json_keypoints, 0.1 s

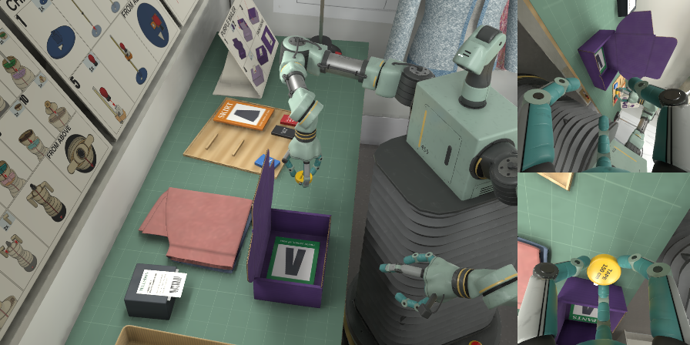R 395 -202 114, 0 -1 -100, -69 72 0, 47, tips 0 -31 146, 27 15 146, -27 16 146. L 398 307 242, 40 -75 -53, 71 -11 70, 80, tips 0 48 147, 41 -24 147, -41 -24 147. Base. Camera 961 969 1286, -25 -70 -67, -93 36 -2
{"right": {"points": [394.9, -200.9, 233.9, 418.0, -225.7, 114.1, 372.0, -177.5, 113.8], "thumb": [0.0, -30.9, 145.8], "index": [27.5, 15.3, 145.8], "middle": [-27.4, 15.6, 145.9]}, "left": {"points": [349.1, 396.5, 305.3, 432.9, 301.6, 276.2, 362.3, 312.6, 207.0], "thumb": [0.0, 48.4, 146.9], "index": [41.0, -23.8, 146.6], "middle": [-41.0, -23.8, 146.6]}, "base": [0.0, 0.0, 0.000]}

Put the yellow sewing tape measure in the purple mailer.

{"right": {"points": [415.3, -134.8, 243.8, 433.3, -153.5, 123.9, 397.7, -116.1, 123.8], "thumb": [0.0, -23.8, 143.8], "index": [17.9, 10.0, 142.4], "middle": [-18.0, 10.2, 142.5]}, "left": {"points": [349.1, 396.6, 305.2, 433.0, 301.6, 276.3, 362.2, 312.6, 206.9], "thumb": [0.0, 48.4, 147.0], "index": [41.1, -23.8, 146.5], "middle": [-41.1, -23.7, 146.6]}}
